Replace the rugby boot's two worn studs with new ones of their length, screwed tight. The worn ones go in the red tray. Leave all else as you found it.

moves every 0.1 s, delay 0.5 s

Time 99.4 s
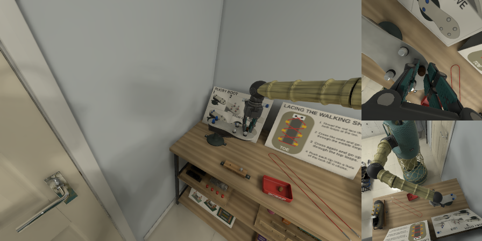C535 R596627415500600500594500465022e632533306

R501501500501555500500
R500499500501556500500
R498498499501556500500e479484503
R499499500500556499500
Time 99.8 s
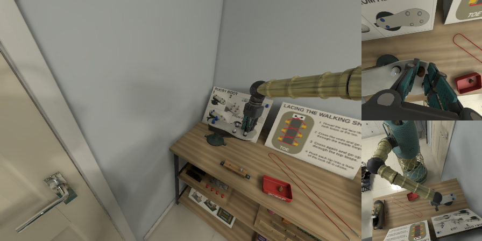C535 R596628414500600500538500408022e625525306

R500501500500558500500
R500500500501559500500e473484505
R499499499501559499500
R500499500501559499500
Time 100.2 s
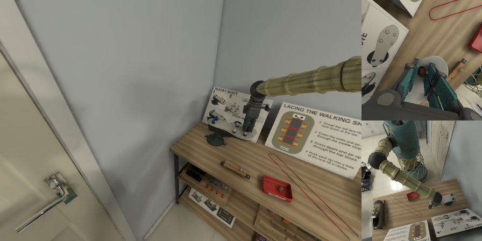C535 R596628414500600500457500410022e616518308

R499499500500558500500e469490506
R499500500501559500500
R500499500501559500500
R499499500501559500500
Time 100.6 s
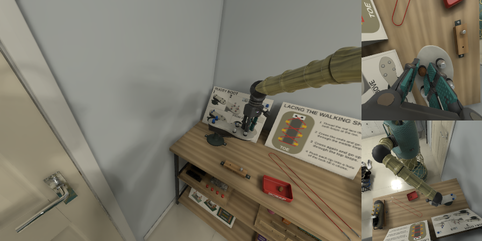C535 R596628414500600500403500474022e606511309

R499499500500559500500e466496507
R499500500500556500478
R500500500500537500500
hold
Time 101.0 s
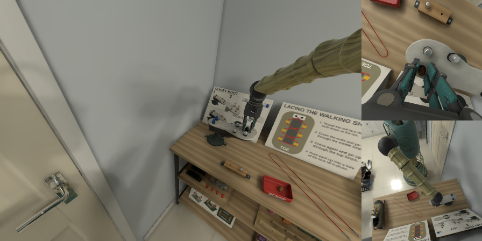C535 R596628414500600500420500560022e591506312

R500500500500502500500
R500500500500497500500
R500500500500477500500
R500500500500454500500
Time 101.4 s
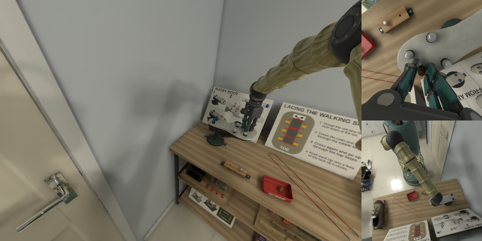C535 R596628414500600500495500600021e576504315

R500500500500442500500e537503492
R500500500499441500500
R500500500499440500500
R500500500499440500500
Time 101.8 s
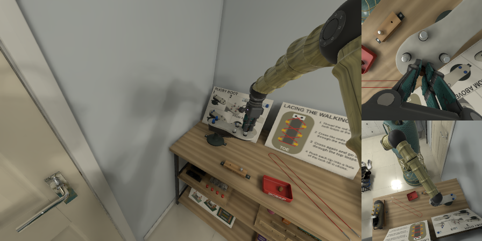C535 R596628414500600500506500600013e574504316

R500500500499441500500e537512493
R500500500499441500500
R500500500499441500500
R500500500499441500500
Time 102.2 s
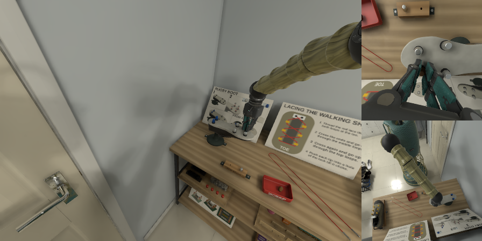C535 R596628414500600500434500575013e587505313

R500500500499442500500e529517495
R500500500499442500500
R501500500499443500500
R500500500499444500500
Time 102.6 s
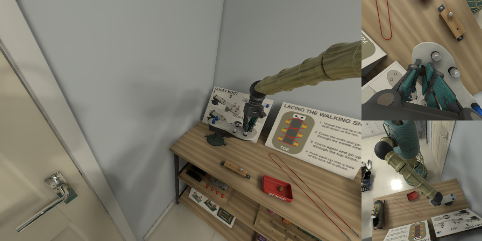C535 R596627414500600500400500495013e603510310

R500500500499445500500e522519497
R500500500499446500500
R501500500499446500500
R500500500499446500500e516518499
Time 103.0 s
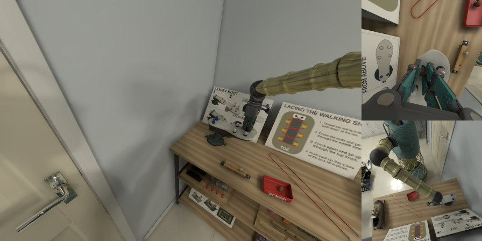C535 R596627414500600500441500419013e615517308

R500500500499446500500
R501500500499446500500
R500500500499446500500e515521499
R499500500499445500500e526542499
